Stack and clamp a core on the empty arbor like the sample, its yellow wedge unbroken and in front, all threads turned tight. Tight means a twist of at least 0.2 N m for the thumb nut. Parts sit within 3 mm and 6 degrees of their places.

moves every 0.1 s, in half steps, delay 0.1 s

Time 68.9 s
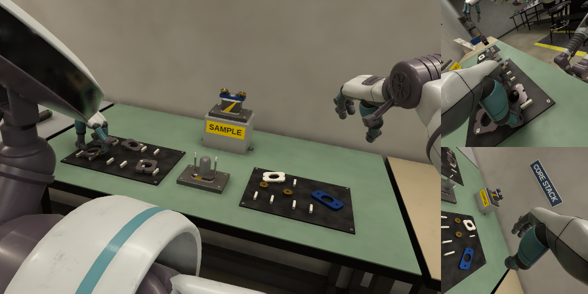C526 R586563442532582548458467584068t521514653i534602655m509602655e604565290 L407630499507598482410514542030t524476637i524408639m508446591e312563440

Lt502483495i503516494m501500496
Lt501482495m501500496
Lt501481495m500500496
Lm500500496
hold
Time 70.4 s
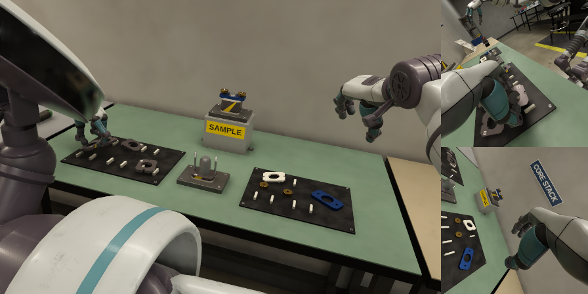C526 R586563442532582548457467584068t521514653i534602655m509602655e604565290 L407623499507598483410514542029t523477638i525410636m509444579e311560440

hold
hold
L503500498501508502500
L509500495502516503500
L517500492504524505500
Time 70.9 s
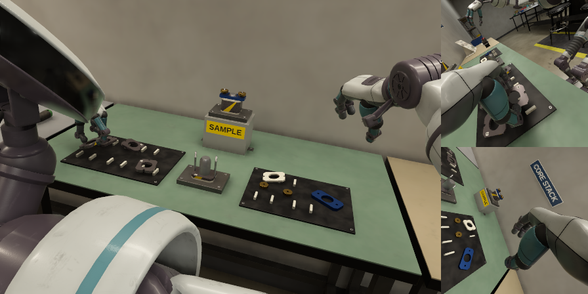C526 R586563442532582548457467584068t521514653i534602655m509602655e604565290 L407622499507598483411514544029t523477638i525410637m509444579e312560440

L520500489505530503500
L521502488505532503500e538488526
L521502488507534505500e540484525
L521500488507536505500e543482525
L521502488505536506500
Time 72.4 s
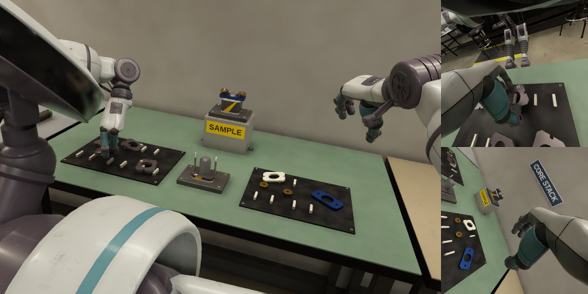C526 R586563442532582548458467584068t521514653i534602655m509602655e604565290 L422624491486599504481494598029t523477638i525410637m509444579e340552456

L522502485507536505500e533488510
L520502487507536505500e530492509
L518502488507532505500e529488508
L514506489504528505500
L511510491502520503500
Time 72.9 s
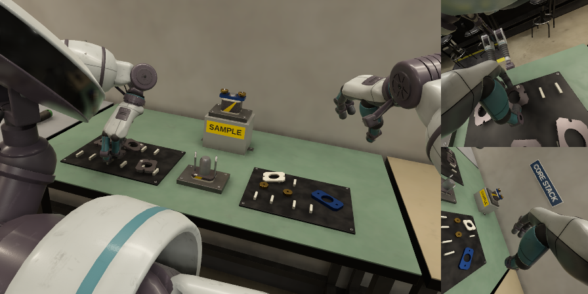C526 R586563442532582548458467584068t521514653i534602655m509602655e604565290 L427624488485598515513487598029t524477638i524410637m509444579e348549458

L506514495501512502500
L502516499
L502516499
L502514499
L500508500
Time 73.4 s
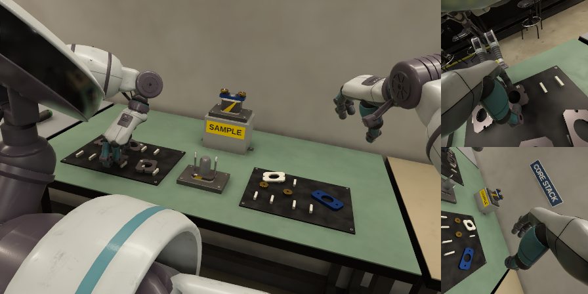C526 R586563442532582548457467584068t521514653i534602655m509602655e604565290 L429628487485597518523486596029t524477638i524410637m509444579e351550459

L500504500
hold
hold
L499504498500500500500t501485495i501510498
Lt500495499i500504500
Lt500500501i500500501
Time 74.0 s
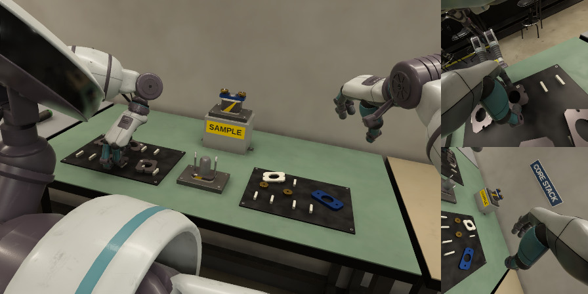C526 R586563442532582548457467584068t521514653i534602655m509602655e604565290 L429629487485597518523485596030t524477638i524410637m509444579e351551459

L498502501i500500502
Lt498500502i500499502
Lt498500503i499499503
Lt497504508i499499505
Lt499508511i498494510m500501504
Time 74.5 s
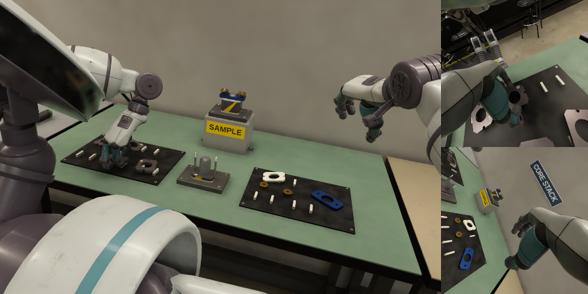C526 R586563442532582548457467584068t521514653i534602655m509602655e604565290 L429629487485597518523485596033t523478640i524407641m509444579e350551459

Lt500507508i498493509m500500507
Lt496503503i498492507m500500507
Lt498500499i498489505m500500507
Lt499499498i498486503m500501506
L500510500t502499499i498485502m500501505
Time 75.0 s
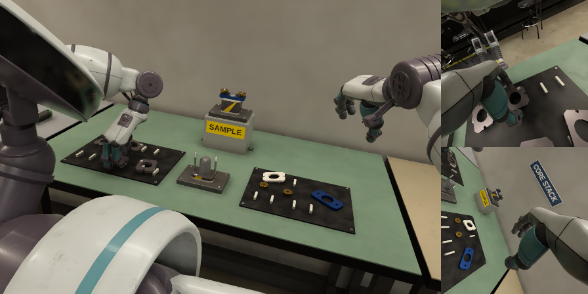C526 R586563442532582548457467584068t521514653i534602655m509602655e604564290 L429628487485597517523486596039t520485649i522408650m509445588e351550459

L500502500i498483501m500501503
L498490501502500499500t501500500i498482500m500500502e498490497
L497478502496502495500t498500500i498486499e493488495
L498466504490502490500i500498499e491490495
L496462508480504485500t499500500i501508499
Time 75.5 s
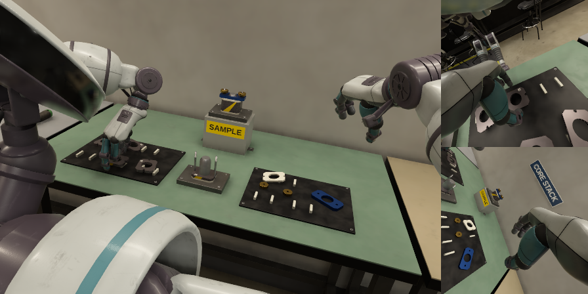C526 R586563442532582548458467584068t521514653i534602655m509602655e604565290 L429624487487598515524488596047t521484648i520389651m509446593e350549459

L495464509476504483500i501510499
L496474508479504486500t502501500i501507499
L498480507484502490500
hold
L500496500
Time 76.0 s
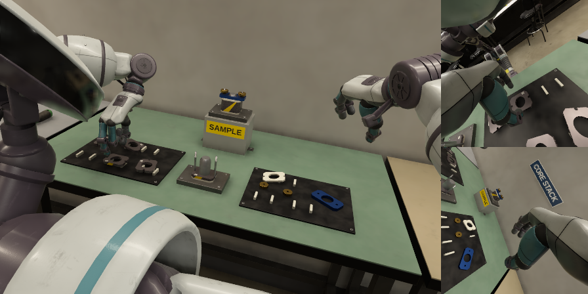C526 R586563442532582548457467584068t521514653i534602655m509602655e604565290 L428617488499600499526501597043t522485648i521399649m509445593e348551458

hold
L500500500
hold
Lt500503501i501496502m500500505
Lt501511504i503487505m499496524
Lt500519505i505478505m497471550
Lt499522503i506482503m497442553
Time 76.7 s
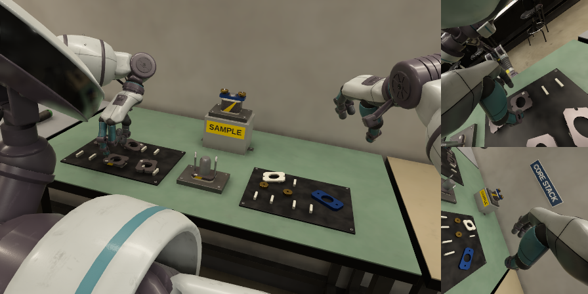C526 R586563442532582548457467584068t521514653i534602655m509602655e604565290 L428617488499600499526501597049t522489650i522393652m509446601e348551458

Lt498516500i506486499m498431535
Lt501510499
Lt500505499m500476501
hold
hold
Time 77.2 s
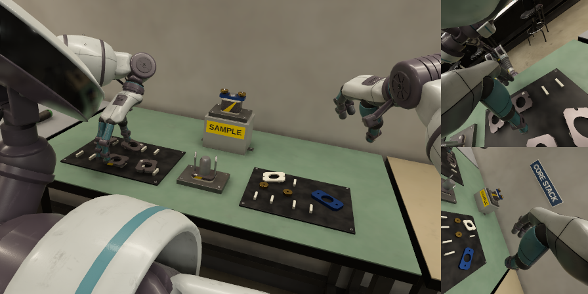C526 R586563442532582548457467584068t521514653i534602655m509602655e604565290 L428617488499600499526501597119t522513652i530371653m505373655e348551458

L500502500t500498500i500506501m501501499
Lt500495501i500509501m501506499
L500504500t500492501i500511501m500509500
L500506500499498498500t500490501i500510500m500510500
L500508500t500489501i500511500m500510501
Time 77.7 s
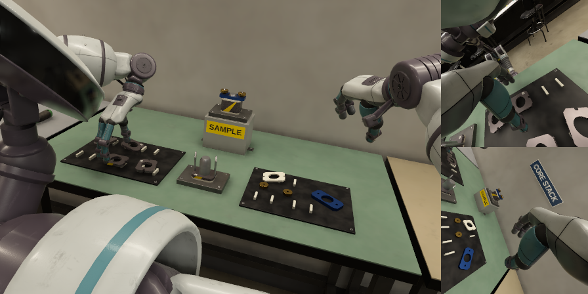C526 R586563442532582548457467584068t521514653i534602655m509602655e604565290 L428617488499600499526501597111t521509653i530380655m506375654e348551458

L500508500500498500500t500489500i500511500m500511500
L500506500t500489500i500511500m500511500
L500506500500498500500t500489500i500505500m500511500
L500506500t500495500i500505500m500505500
L500508500500498500500t500496500m500505500
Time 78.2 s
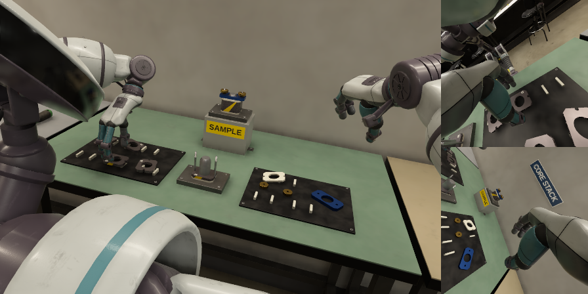C526 R586563442532582548458467584068t521514653i534602655m509602655e604565290 L428619488500600498524502597078t521492653i530396654m506392654e347552459

L500506500t500497500m500504500
L500506500500498500500t500501500m499500500
L500508500t500495500i500504500m500501500e499496498
L500514500t500499500i501500500m500501500
L500520500t500498500i500501500
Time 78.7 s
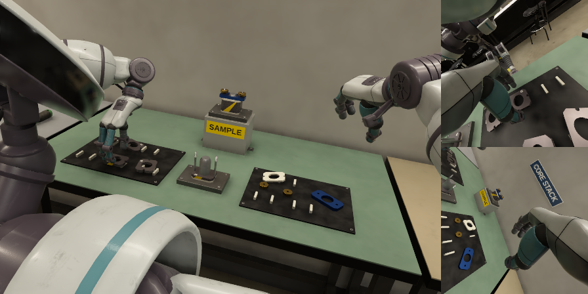C526 R586563442532582548457467584068t521514653i534602655m509602655e604564290 L428621488500600498523502597070t522488653i530399655m505396654e347553459

L500526500i500498500
L500522500
L500518500
hold
hold
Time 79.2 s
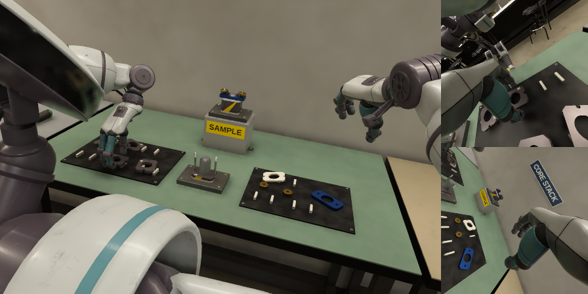C526 R586563442532582548457467584068t521514653i534602655m509602655e604564290 L428626488500600498523502597068t522486653i530399655m506398654e347555459

hold
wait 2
L500500500500498500500t500497500i500504500m500504500
Lt500493500i500505500m500507500
Lt500490500i500505500m500505500
Lt500496500i500505500m500505500
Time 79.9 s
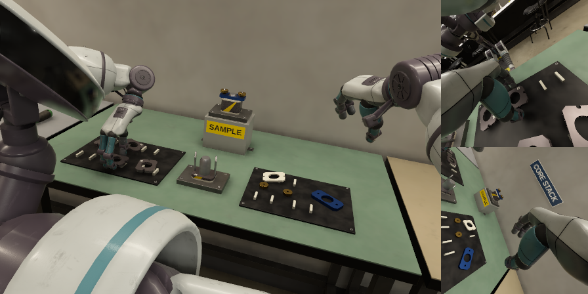C526 R586563442532582548457467584068t521514653i534602655m509602655e604564290 L428626488500600498522502598062t522484653i530402655m506401655e347555459

Lt500497500i500505500m500505500
Lt500497500i500503500m500502500
Lt501484498i500508499m500503499
Lt502474495i500514498m500506498
Li500514497m500507498
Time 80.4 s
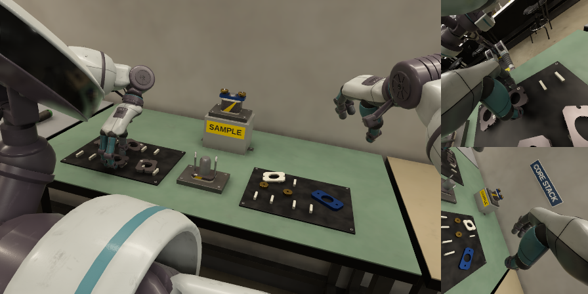C526 R586563442532582548457467584068t521514653i534602655m509602655e604564290 L428626488500600498522502598053t522478654i530406655m506405655e347555459

Li500516497m500510498
Lt501480496i500514497m500509498
Lt501482497i500513498m500508499
Lt500484497i499511498m500507499
Lt500485498i499510499m500506499
Lt500486498i500509499
Lt500487498m501505499
Li500508499
Lt500488498
Lt500489498i500507499
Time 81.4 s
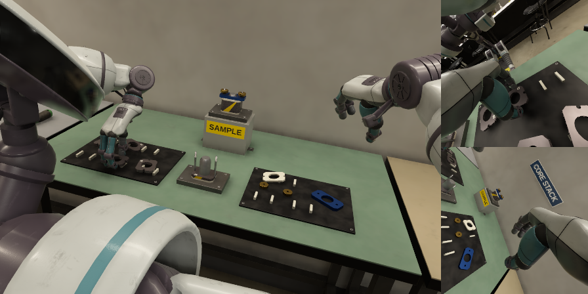C526 R586563442532582548458467584068t521514653i534602655m509602655e604564290 L428626488500600498522502598051t522478653i530406655m506406655e347555459

L500496500m500504499
L503484500
L512470498t501487498m500505499e506482498
L525458496e518474501
L544452491500502500500t501486498i499508499e536476507
L565450489e551476510
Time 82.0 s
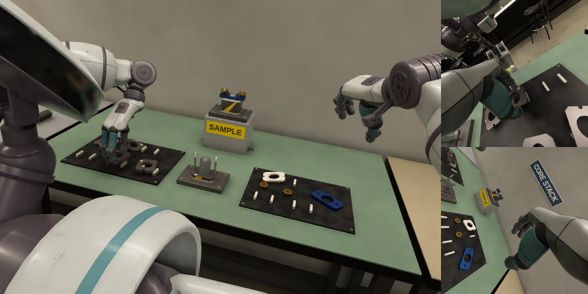C526 R586563442532582548458467584068t521514653i534602655m509602655e604565290 L431621488500600498522502598052t522478653i530406655m506406655e349553459

L580456485e563476512
L590456485500502500500e574478513
L594454484e577478510
L593456482e577480508
L595458481499502498500e583480505
